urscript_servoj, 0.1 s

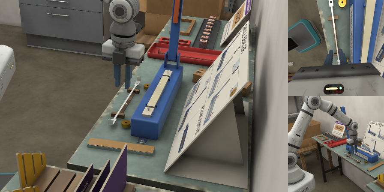R joints 21 31 103 1 47 -88, 555 -184 86, -1 1 -100, 92 -38 -1, 20. Torso joints 443. Base. Camera 506 -1198 592, 10 88 -47, 100 -9 4
servoj([0.3579, 0.5355, 1.7988, 0.0093, 0.8171, -1.5428])
rq_move(209)
set_torso([0.443])
set_base([0.000, 0.000, 0.0000])

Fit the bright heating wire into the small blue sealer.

servoj([0.3786, 0.5744, 1.8070, 0.0096, 0.7691, -1.5984])
set_base([0.000, 0.000, 0.0001])
